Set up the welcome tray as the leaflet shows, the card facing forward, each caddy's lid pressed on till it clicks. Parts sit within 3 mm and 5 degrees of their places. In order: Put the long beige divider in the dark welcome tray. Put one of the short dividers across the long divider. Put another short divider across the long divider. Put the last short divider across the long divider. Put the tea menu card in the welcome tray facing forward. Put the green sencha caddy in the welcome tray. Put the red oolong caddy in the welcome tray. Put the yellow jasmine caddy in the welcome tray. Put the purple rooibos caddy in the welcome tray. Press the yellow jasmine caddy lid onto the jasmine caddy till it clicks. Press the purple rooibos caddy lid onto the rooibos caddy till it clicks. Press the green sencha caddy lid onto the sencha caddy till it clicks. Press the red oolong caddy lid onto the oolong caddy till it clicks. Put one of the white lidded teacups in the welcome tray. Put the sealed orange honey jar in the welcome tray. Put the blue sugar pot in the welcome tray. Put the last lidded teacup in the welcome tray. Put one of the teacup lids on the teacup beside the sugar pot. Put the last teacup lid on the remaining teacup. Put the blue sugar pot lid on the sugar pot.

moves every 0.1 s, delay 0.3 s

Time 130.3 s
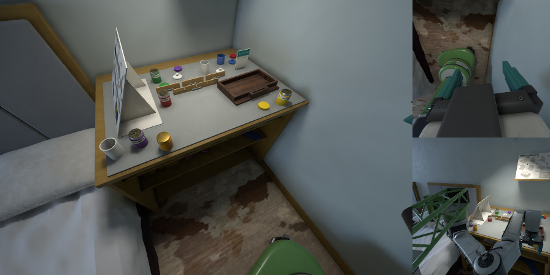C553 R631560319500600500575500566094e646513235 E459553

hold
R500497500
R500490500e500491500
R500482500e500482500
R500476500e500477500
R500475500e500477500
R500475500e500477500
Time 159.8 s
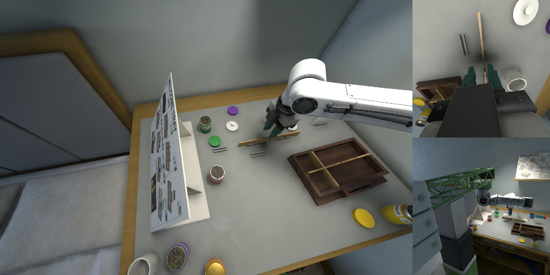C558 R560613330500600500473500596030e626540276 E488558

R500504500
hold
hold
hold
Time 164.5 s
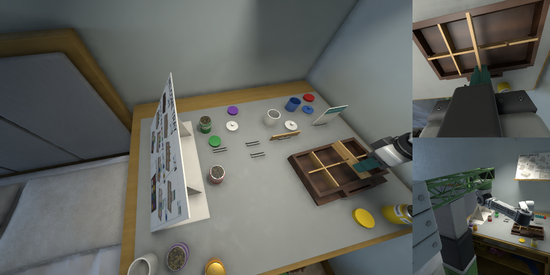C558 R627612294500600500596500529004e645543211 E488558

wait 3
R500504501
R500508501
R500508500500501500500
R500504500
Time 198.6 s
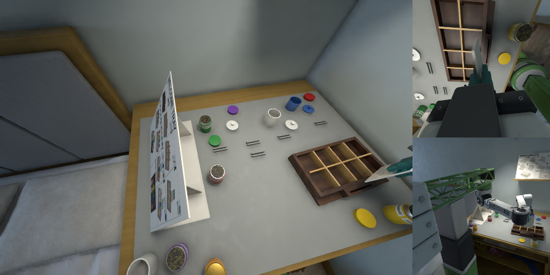C558 R627591284505600503548500412007e644533200 E488558

R499523495500506500500
R500519498
R500511500
hold
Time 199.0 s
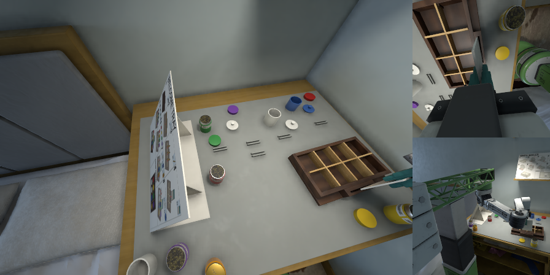C558 R626597279506600502529500404007e643537194 E488558

hold
hold
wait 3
R501503500
R502506499
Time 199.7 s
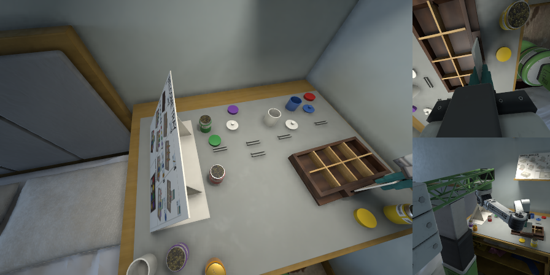C558 R626601279506600502528500404007e642541194 E488558

R502506500
R501504500
R500504500
R500504500
R500503500
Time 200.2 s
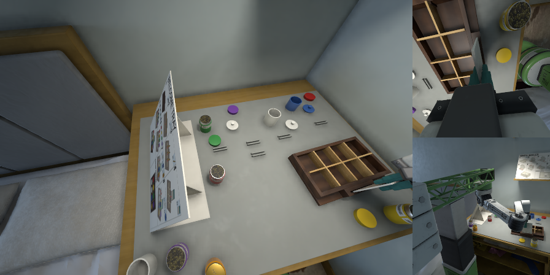C558 R627603279506600502528500404007e642542194 E488558

hold
hold
hold
R498499499
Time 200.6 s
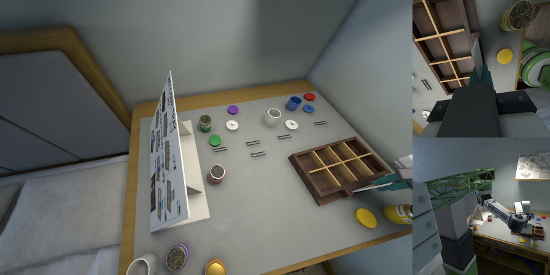C558 R627605279506600502528500404007e642543194 E488558

R496500499
R497502499
R499504500
R501507500499500503500
R502509501499500505500
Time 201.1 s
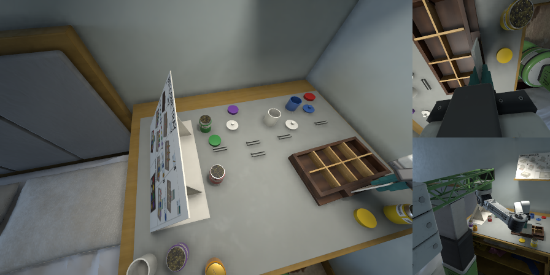C558 R626605278506600502528500404007e641544193 E488558

R502510501499500505500
R501509500499500503500
R501507500
R500504500500500500511
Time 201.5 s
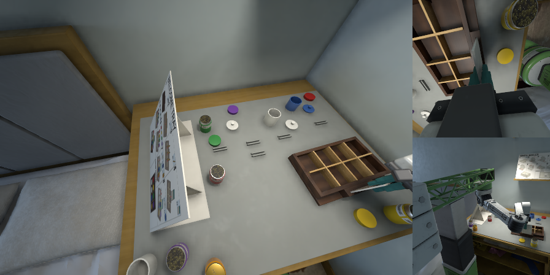C558 R627608279503600501528500404007e641545194 E488558

R500502500
hold
hold
hold
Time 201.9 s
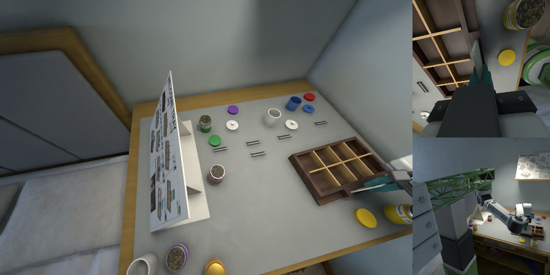C558 R627611279500600500528500404007e641547194 E488558

hold
hold
hold
R500486500
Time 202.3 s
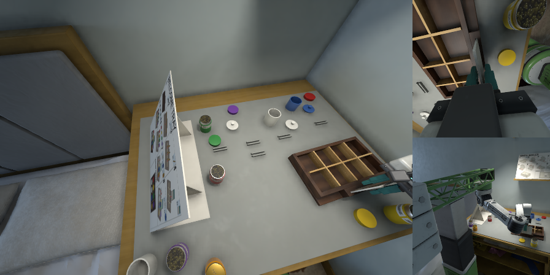C558 R627611279500600500528500404018e641547194 E488558

R499471501e503480501
R495460504500499500500e505474507
R490459510500498500540e507476513
R478472520500496501540e509485528
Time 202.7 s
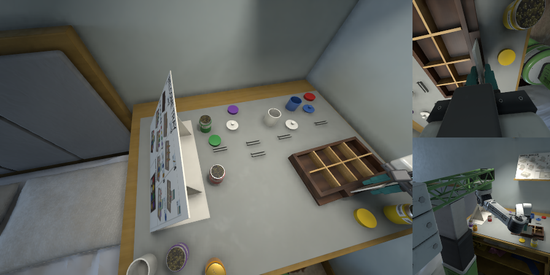C558 R627609279500600500528500404018e641546194 E488558

R467487530500494500540e510493541
R460498535500493500540
R459500535500494500540
R459502533500494500538
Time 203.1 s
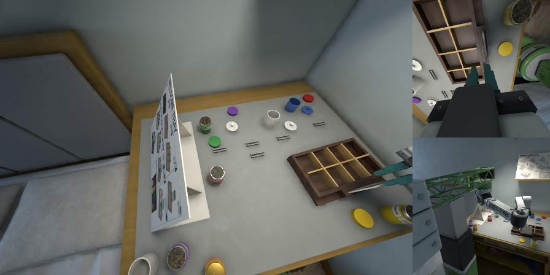C558 R622596283500600500531500405018e644539200 E488558

R459502532500493500500
R458502531500493501500
R457502531500493501500e491502553
R456503530500493500500e488500553
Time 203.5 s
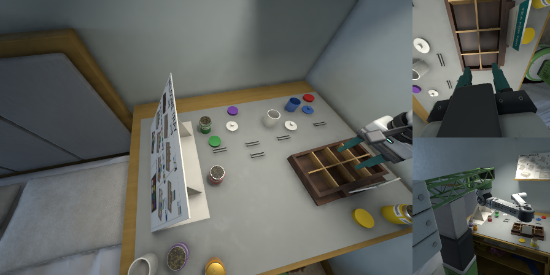C558 R604595298501600500540500409052e646540223 E488558

R455503529500493500500e484501553
R455502527501493500500
R455501527501494500500
R454502526500494500500
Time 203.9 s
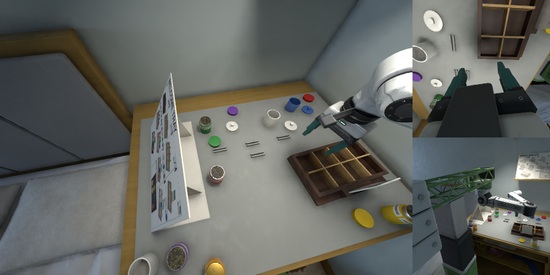C558 R586597311500600499550499413072e642541246 E488558

R453502525500493501500
R453502523501493501500e470500542
R452502523501493500500
R452502522500493500500
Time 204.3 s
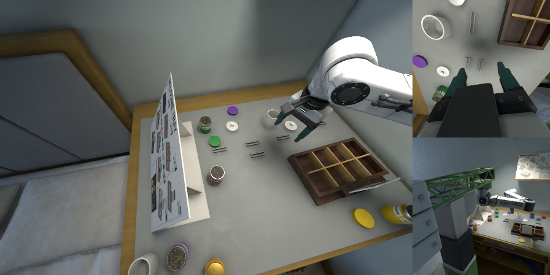C558 R566597323501600499558499419072e631542268 E488558

R451502521500493500500
R451502520501493501500e461499533
R451502519501493501500
R451501517500494500500
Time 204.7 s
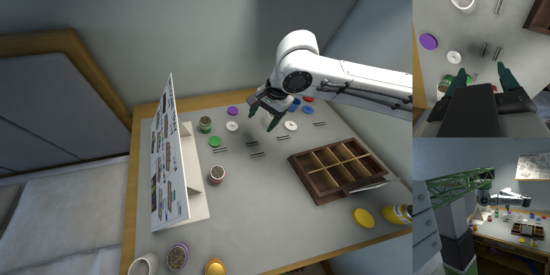C558 R545598332500600499566499425072e617542286 E488558

R450502516500494500500
R450504516501493500500e454499523
R451507515501493500500e455499519
R457515512501494501500e459505514
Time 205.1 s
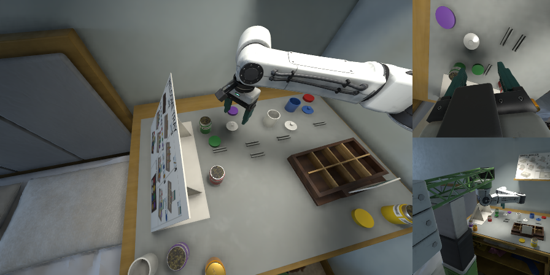C558 R523599340500600499573499432072e599542299 E488558

R467523508501496501500e468511508
R482524505
R494520501500499500500
R500511500
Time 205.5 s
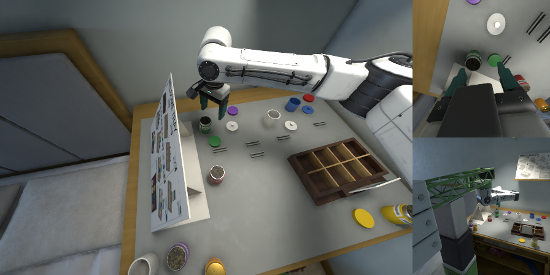C558 R503603346500600499580499440072e579543307 E488558

hold
hold
hold
R500500500
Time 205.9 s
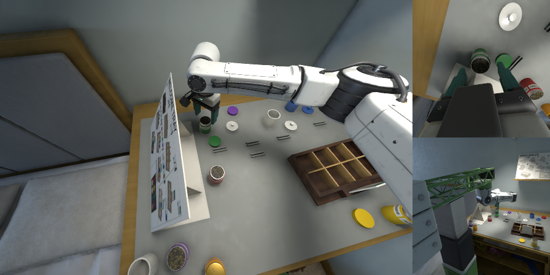C558 R498611347500600499581499441072e574547308 E488558

R500501500
R499507501
R499514501
R499519500
R500519500501500500468
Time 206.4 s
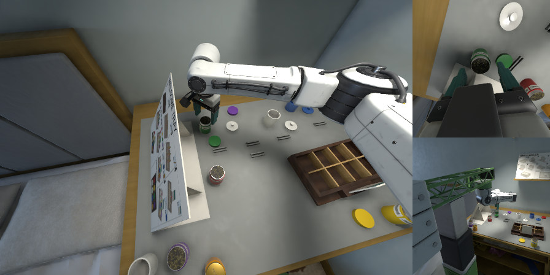C558 R498612347500600500581500441072e574547308 E488558

R500517500e499506498
R500512500
R500506500
hold
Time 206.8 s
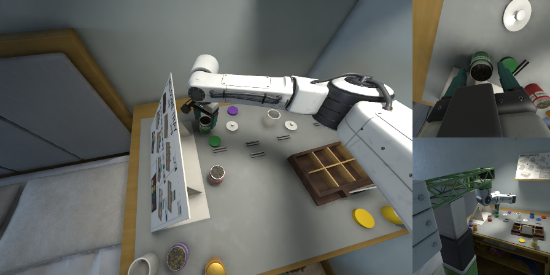C558 R497620348500600500581500441072e572552307 E488558

hold
hold
hold
hold
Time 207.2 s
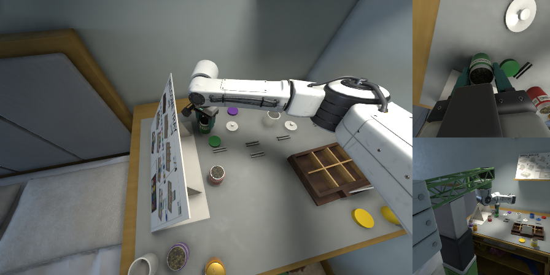C558 R497623348500600500581500441053e572553306 E488558

R504487500
R510475501
R526471502
R542475502e537484493
R551482500e543488488
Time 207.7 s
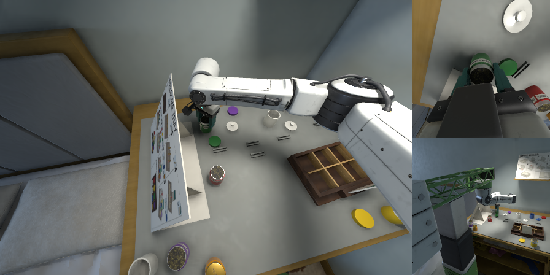C558 R499619348500600500581500441052e573552306 E488558

R554488499499500500500e542494484
R555492497e543494480
R555493495e541495478
R554494491e540497475
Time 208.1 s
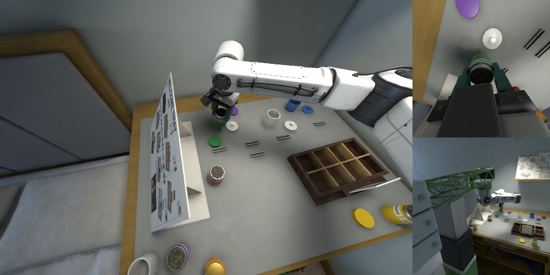C558 R517610348500600500581500441052e587546304 E488558

R553494489e539495473
R553493487e538495470
R553494484e537495467
R552494481e535495465
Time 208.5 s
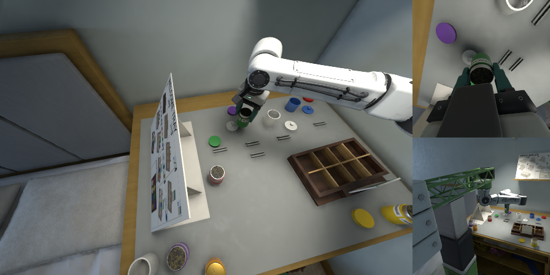C558 R540607346500600500581500441052e606545294 E488558

R550493479e533494463
R549493476e531493461
R548493474e529492459
R546494471e527492456
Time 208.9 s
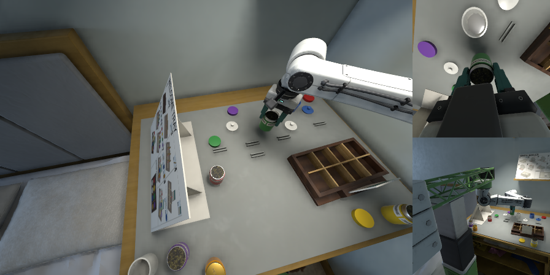C558 R563605339500600500581500441052e622543280 E488558

R545493469
R543493466
R541493464
R539494462
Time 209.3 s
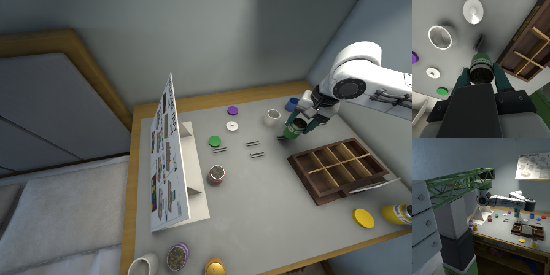C558 R584602327500600500581500441052e635540262 E488558

R538494461e512491448
R537494459e509491445
R535497458e505494445
R530506461e501500450
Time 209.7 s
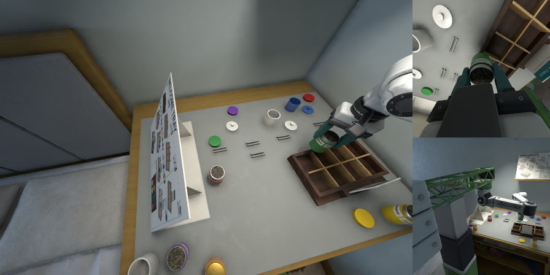C558 R602599312500600500581500441052e644538240 E488558

R524515467e498505459
R514519479
R505519492
R500512499
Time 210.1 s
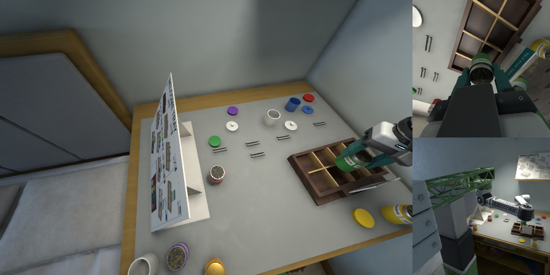C558 R616600295500600500581500441052e646536217 E488558

R500504500
hold
hold
R500509500
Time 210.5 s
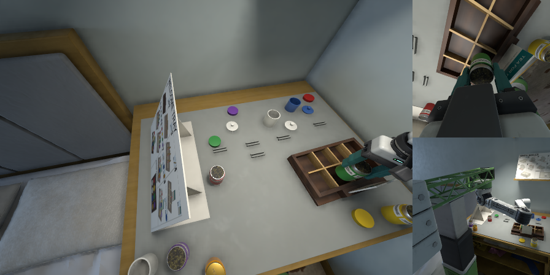C558 R618607291500600500581500441052e645540210 E488558

R500518500
R500522501
R500521500
R499517500
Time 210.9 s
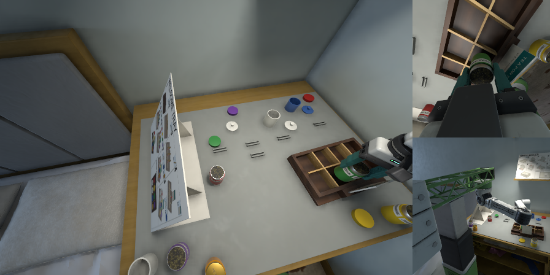C558 R618610291500600500581500441052e645541210 E488558

R500512500500500500510
R500507500500500500508
hold
hold
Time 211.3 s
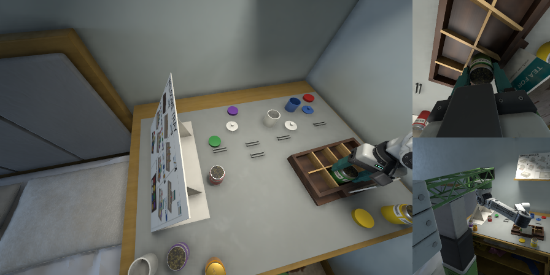C558 R618618292500600500581500441052e644547211 E488558

hold
hold
hold
hold
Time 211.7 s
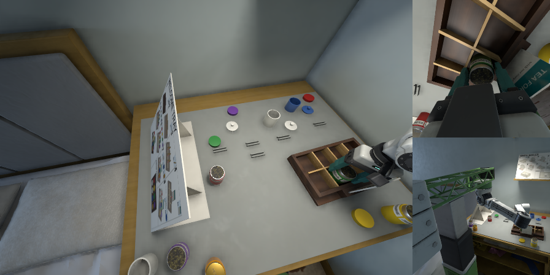C558 R618619292500600500581500441060e644548211 E488558

R500486500
R498473501e504482501
R486469506500499500500e505481510
R471473513500498500511e504487524
R460482518500498500500e502497534
R455492520500498500500e500502540
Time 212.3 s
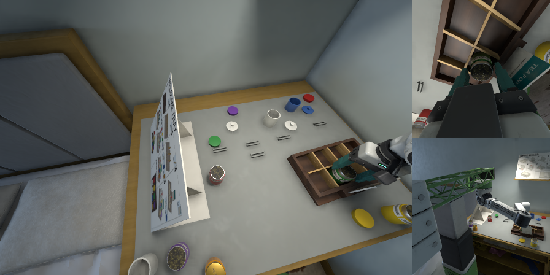C558 R618614292500600500581500441060e645544211 E488558

R453498520500497500500
R452498520500497500500
R452498521500497501500
R452498521500497501500
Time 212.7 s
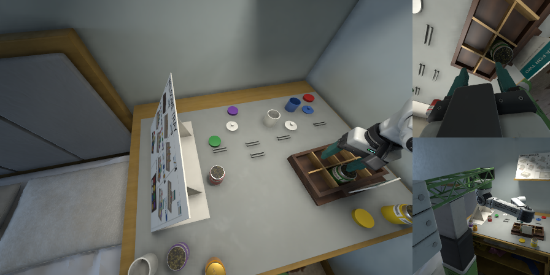C558 R602606298500600500583500444068e645542224 E488558

R453498521500498500500
R452499520500498500500e482501550
R452499520500497500500e478500550
R453498520500497500500
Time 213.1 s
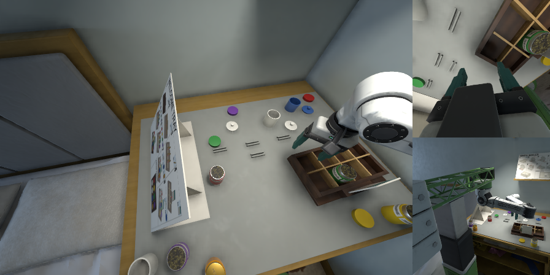C558 R582605307500600500585500447071e641545245 E488558

R452498521501497501500
R452498521501497501500
R453498521500497500500
R453498520500497500500e464499540
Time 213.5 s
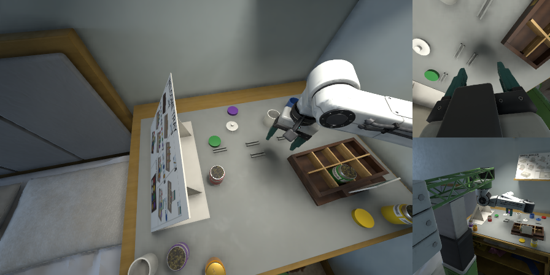C558 R561604316501600499587499451071e631546267 E488558

R453499520e462498537
R453501520501498500500e461500533
R457507519501497500500e462502528
R463512516
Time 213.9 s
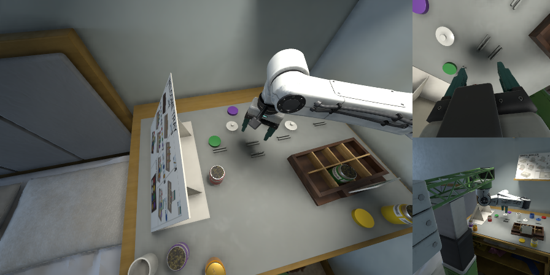C558 R540604324500600499589499455071e616547285 E488558

R476516510500498501500
R489516505
R497510502
R499503500
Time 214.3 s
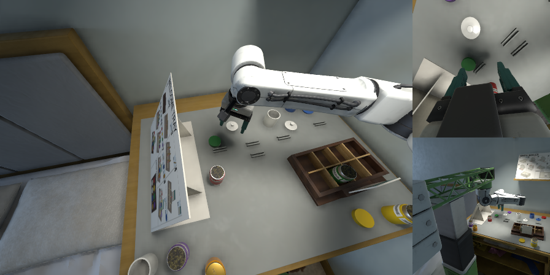C558 R522606332501600500590499457071e600547297 E488558

hold
hold
hold
B493499500
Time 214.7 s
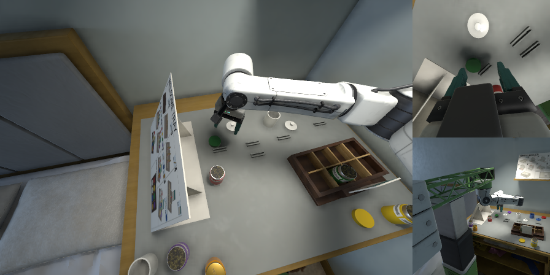C558 R518611333500600500591500458071e597550298 E488558

B482497500
B470495500
B459493500
B451492499
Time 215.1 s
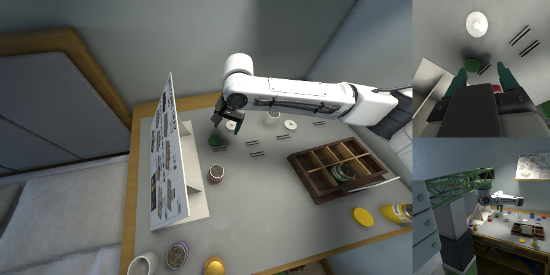C558 R518611333500600500591500458071e597550299 E488558

B445491499
B441490500
B440490500
B443491500
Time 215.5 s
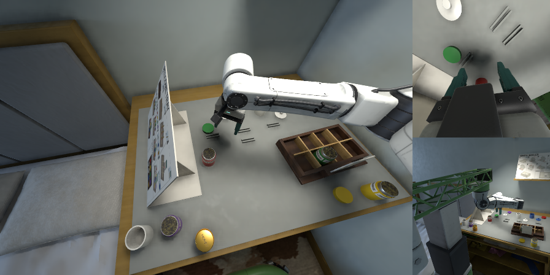C558 R518611333500600500591500458071e596550301 E488558

B449492500
B456493500
B466494500
B478496500
